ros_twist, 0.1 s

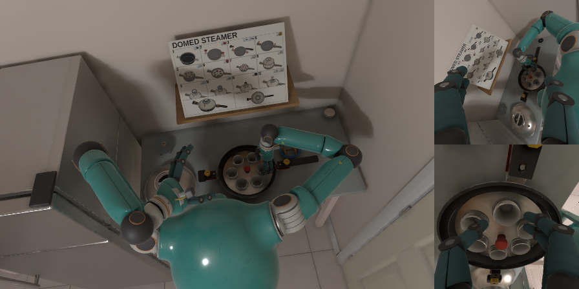R 353 -213 931, -7 14 -99, -97 -22 4, 60, tips 0 -41 146, 12 37 147, -12 36 147. L 103 9 1434, 70 -55 -45, -67 -29 -68, 126, tips 0 75 145, 12 -74 147, -12 -74 147. Base. Camera -279 -93 2178, 53 5 -85, -11 -99 -12

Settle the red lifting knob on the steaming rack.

right_twist: {linear: {x: 0.006, y: 0.193, z: 0.069}, angular: {x: -0.39, y: -0.05, z: -0.57}}
right_gripper: {position: 0.058}
right_thumb: {thumb_x: 0.000, thumb_y: 0.000, thumb_z: 0.000}
right_index: {index_x: 0.000, index_y: 0.000, index_z: 0.000}
right_middle: {middle_x: 0.000, middle_y: 0.000, middle_z: 0.000}
left_twist: {linear: {x: 0.000, y: 0.000, z: 0.000}, angular: {x: 0.00, y: 0.00, z: 0.00}}
left_gripper: {position: 0.126}
left_thumb: {thumb_x: 0.000, thumb_y: 0.000, thumb_z: 0.000}
left_index: {index_x: 0.000, index_y: 0.000, index_z: 0.000}
left_middle: {middle_x: 0.000, middle_y: 0.000, middle_z: 0.000}
cmd_vel: {linear: {x: 0.000, y: 0.000}, angular: {z: 0.00}}
